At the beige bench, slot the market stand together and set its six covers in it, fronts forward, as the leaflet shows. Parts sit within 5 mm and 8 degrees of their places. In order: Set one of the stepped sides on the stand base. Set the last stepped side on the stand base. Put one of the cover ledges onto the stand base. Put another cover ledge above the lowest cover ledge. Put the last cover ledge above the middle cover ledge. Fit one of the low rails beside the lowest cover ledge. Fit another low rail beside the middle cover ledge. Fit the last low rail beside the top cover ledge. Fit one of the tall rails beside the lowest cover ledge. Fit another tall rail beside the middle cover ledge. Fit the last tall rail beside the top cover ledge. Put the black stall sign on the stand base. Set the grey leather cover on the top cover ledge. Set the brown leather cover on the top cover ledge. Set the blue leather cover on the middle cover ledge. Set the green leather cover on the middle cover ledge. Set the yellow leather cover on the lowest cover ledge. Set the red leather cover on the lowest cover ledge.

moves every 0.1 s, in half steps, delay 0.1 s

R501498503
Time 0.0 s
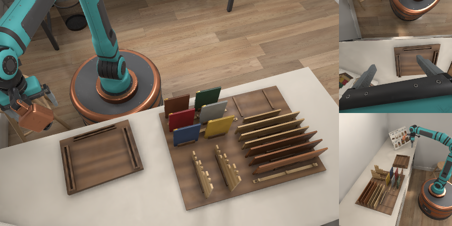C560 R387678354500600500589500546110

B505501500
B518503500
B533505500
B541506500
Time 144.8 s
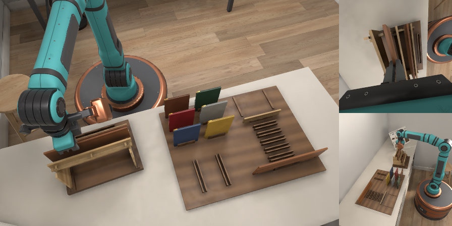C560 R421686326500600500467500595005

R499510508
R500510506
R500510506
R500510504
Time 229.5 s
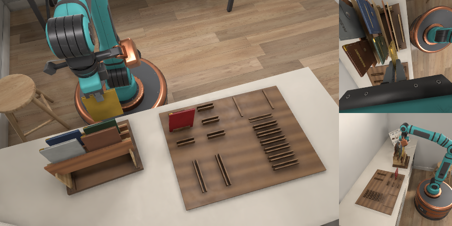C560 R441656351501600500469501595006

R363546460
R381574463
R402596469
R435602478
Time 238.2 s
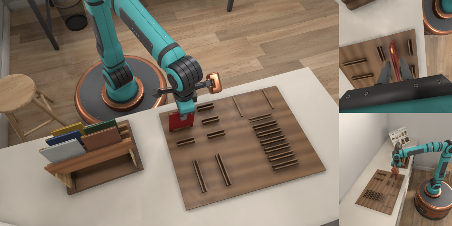C560 R506703363500600500475500597026

R499498502500500500474
R499498502
hold
hold
hold
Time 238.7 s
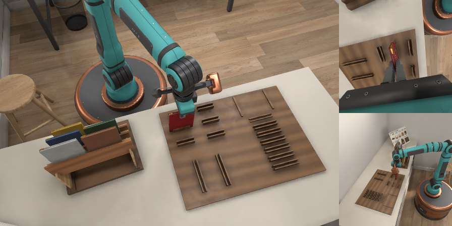C560 R506703363500600500475500597006

hold
R497484501
R499460502
R497426501
R494392500
R477372497
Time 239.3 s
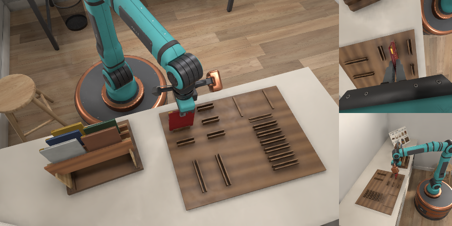C560 R506699363500600500475500597006

R453368494500498500500
R425380489
R398400485500496500500
R379422479
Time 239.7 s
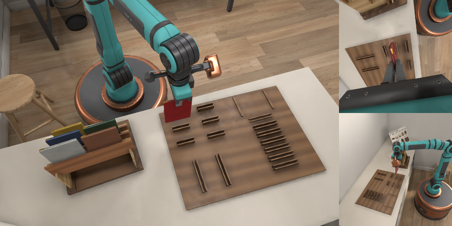C560 R500679362500600500474500597006

R365440476499496502500
R357456474499496502500
R353468475499494502500
R351476474499494502500
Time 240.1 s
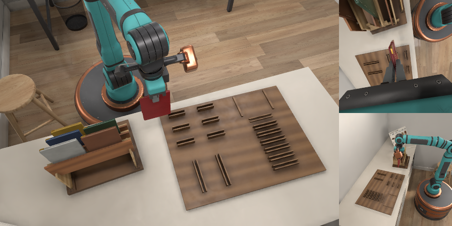C560 R481668358501600500472500596006

R351480474499494502500
R351486474
R353490475499496502500
R366512478499496502500
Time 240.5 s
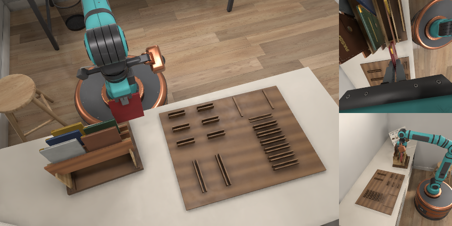C560 R458665354501600500469500595006

R393542482
R427568488
R461580495
R483568500
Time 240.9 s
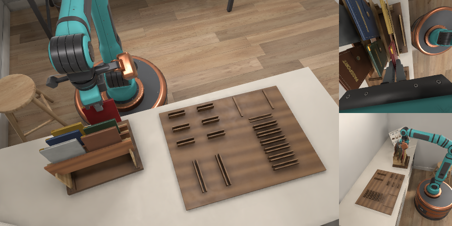C560 R438671350501600500468500595006

R495544502
hold
hold
hold
